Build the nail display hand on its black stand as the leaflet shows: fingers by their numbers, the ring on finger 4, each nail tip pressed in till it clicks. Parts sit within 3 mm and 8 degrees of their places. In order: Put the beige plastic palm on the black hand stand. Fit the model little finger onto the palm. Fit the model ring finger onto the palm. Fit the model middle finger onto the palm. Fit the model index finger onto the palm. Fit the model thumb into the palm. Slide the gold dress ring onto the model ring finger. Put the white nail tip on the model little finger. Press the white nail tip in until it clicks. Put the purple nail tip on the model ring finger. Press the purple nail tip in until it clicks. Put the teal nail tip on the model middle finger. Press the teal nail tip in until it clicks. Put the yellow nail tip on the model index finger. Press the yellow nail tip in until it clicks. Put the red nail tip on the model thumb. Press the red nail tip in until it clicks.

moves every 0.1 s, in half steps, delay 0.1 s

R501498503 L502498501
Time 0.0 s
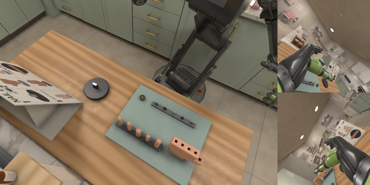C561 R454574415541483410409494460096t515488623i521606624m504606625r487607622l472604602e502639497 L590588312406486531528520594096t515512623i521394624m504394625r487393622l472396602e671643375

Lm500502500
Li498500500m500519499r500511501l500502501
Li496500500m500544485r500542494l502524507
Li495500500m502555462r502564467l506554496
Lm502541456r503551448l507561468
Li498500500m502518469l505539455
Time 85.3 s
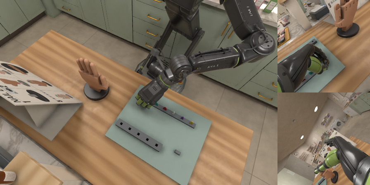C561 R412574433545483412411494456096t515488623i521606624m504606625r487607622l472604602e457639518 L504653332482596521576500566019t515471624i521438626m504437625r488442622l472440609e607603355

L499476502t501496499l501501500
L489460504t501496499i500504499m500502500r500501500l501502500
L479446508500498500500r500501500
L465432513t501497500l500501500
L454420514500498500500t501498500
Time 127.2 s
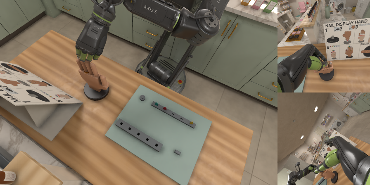C561 R412574434545483412411494456096t515488623i521606624m504606625r487607622l472604602e457639518 L450603347455588514525497597000t515459624i516448625m507456572r490460564l478460558e552587359

Lm500500497r500500497l501499498
Lt504472486m500500497l501499498
Lm500500497r500500497l500500498
Lm500500497l500500498
hold
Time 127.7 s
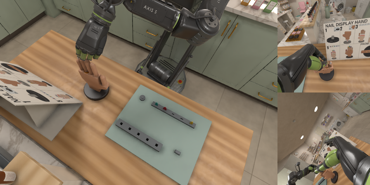C561 R412574434545483412411494456096t515488623i521606624m504606625r487607622l472604602e457639518 L450603347455588514525497597000t515458624i517448625m507456567r490460559l479460554e552587359

Lt505472486m500500497r500499498l500499498
L502502501
L503504499
L503506499m500499499r499499499l500499499
L503510499
L503514499
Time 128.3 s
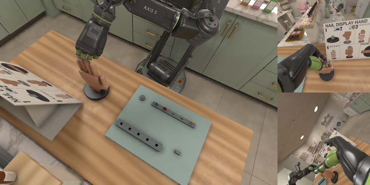C561 R412574434545483412411494456096t515488623i521606624m504606625r487607622l472604602e457639518 L450604347454588514525498597000t515458624i517448625m507456563r490459557l478459552e552587359

L501518498r500498499
L502522496
L501524498499500497500
L501526498
L501524498
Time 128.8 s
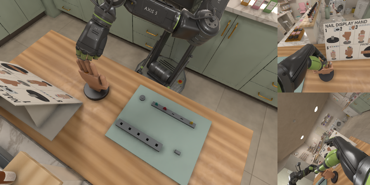C561 R412574434545483412411494456096t515488623i521606624m504606625r487607622l472604602e457639518 L450604347453587513526499597000t516459624i517449625m507455563r490457556l478458551e552588359

L503518499
L504510500
L504504502
L505498503
L505498503
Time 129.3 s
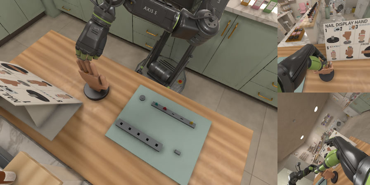C561 R412574433545483412411494456096t515488623i521606624m504606625r487607622l472604602e457639518 L450604347454588513525498597000t515459624i517449625m507455563r490457556l478458551e552587360

hold
hold
Lt502485494i503516493
Lt501500500i500501500
Lt500502500i500498500
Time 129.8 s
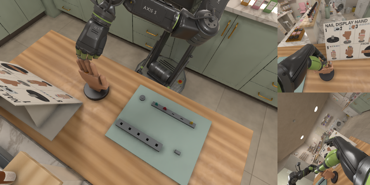C561 R412574434545483412411494456096t515488623i521606624m504606625r487607622l472604602e457639518 L450604347455588513525498597000t515459624i517448625m507455563r490457556l478458551e552587359

Lt500504500i500496500
Lt500507500i499491500m500500502r500501502l500501501
Lt500508500i499490500m500500504r500503503l500500503
Lt500504500i498490499m500501504r500501505l500501503
Li499493500m500501507r500501503l501502506
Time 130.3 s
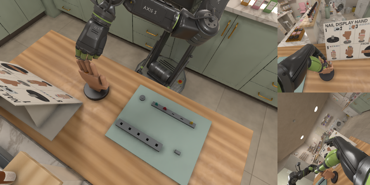C561 R412574434545483412411494456096t515488623i521606624m504606625r487607622l472604602e457639518 L450604347455588514525498597003t515466624i516442625m507455565r490458558l478459552e552587359

Li499498500m499500504r500500502
Li500502501m499499504r500499504l500500503
L504490500m500500502r500500504l500500502
L504478500i500503500m500500502r500500503
L520474496m500500502e510486493
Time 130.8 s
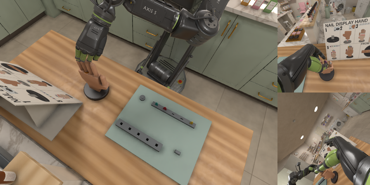C561 R412574433545483412411494456096t515488623i521606624m504606625r487607622l472604602e457639518 L450604347455588514525498597006t515468624i515437626m506456572r490459564l478460558e552587359

L546478486501504503500i500501500m500500502r500501501e541494479
L575492476501506503500e567508470
L595506467501506503500r500501501e590518467
L603526464502506501500r500500501
L600538465504508502500
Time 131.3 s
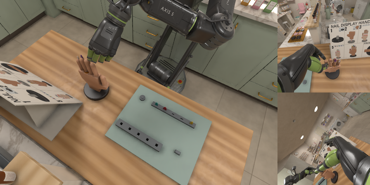C561 R412574434545483412411494456096t515488623i521606624m504606625r487607622l472604602e457639518 L464601342454588515528499596006t515468624i515438626m506456574r490460565l478461559e566587354

L592548468504508502500
L590554469501508503500
L590558469501508503500
L588560468501506503500
L587564470502506501500
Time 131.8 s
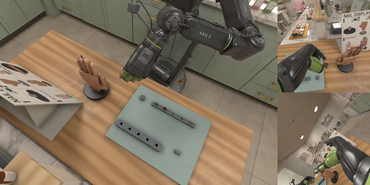C561 R412574433545483412411494456096t515488623i521606624m504606625r487607622l472604602e457639518 L489614334453586519535498594005t515468624i515439626m506456574r490460566l478461559e594596352

L583566473502506501500e588504519
L579568473e585496522
L576574474499504502500
L570572478499504502500
L561566482502504501500
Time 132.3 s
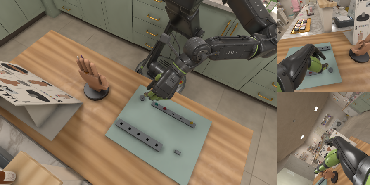C561 R412574433545483412411494456096t515488623i521606624m504606625r487607622l472604602e457639518 L510633326453585522539497592005t515468624i515439626m506456574r490460566l478461559e618597357

L544552487
L523538493
L507522499
L502508501498500499500
hold
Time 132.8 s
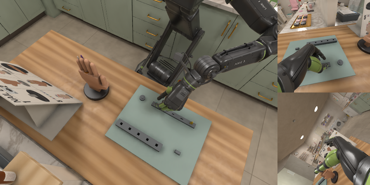C561 R412574433545483412411494456096t515488623i521606624m504606625r487607622l472604602e457639518 L520646323453585524541497591005t515468624i515439626m506456574r490460566l478461559e625598361

hold
hold
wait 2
L496496503
hold
hold
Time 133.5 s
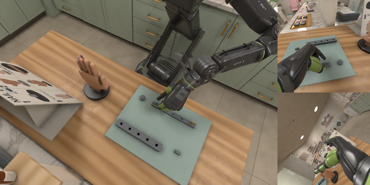C561 R412574433545483412411494456096t515488623i521606624m504606625r487607622l472604602e457639518 L519646323453585524541497591005t515468624i515439626m506456574r490460566l478461559e625598361

L501498503
hold
L501500503
L503506504
L505514504
L505518504
L504516502
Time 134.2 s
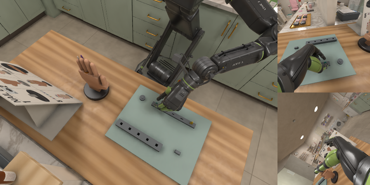C561 R412574433545483412411494456096t515488623i521606624m504606625r487607622l472604602e457639518 L519648323453585524541497591005t515468624i515439626m506456574r490460566l478461559e625598361

L501510503
hold
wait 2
Lt500496500i501505500
hold
Lt500496500i501506500
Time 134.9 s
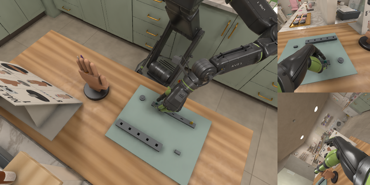C561 R412574433545483412411494456096t515488623i521606624m504606625r487607622l472604602e457639518 L520650324453585524541497591004t515467624i516439626m506456574r490460566l478461559e625599361

Lt500496500i500506500
Li500506500
Lt500496500
Lt500496500
Lt501497499i501505499
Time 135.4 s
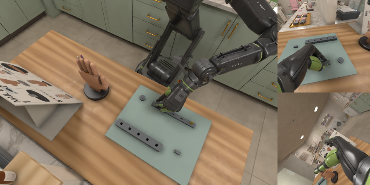C561 R412574433545483412411494456096t515488623i521606624m504606625r487607622l472604602e457639518 L520650324453585524541497591000t515462624i516448626m506456574r490460566l478461559e625599361

Lt501493497i502509497m500500497r500500497l501500498
Lt501492497i502510497
Lt501491497m500500497r500500497l501500497
L502492501m500500497r500500497
L501480503m500500497r500500497l500500498
